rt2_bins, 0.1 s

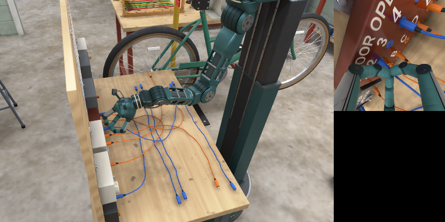R 650 43 125, 63 -8 -77, -77 10 -64, 0, tips 0 -5 134, 8 5 138, -9 5 138. Base. Camera 796 858 938, -33 -67 -66, -91 41 5

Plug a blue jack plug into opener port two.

0 128 128 128 128 128 128 249 128 123 130 134 132 131 122 131 131 128 128 128
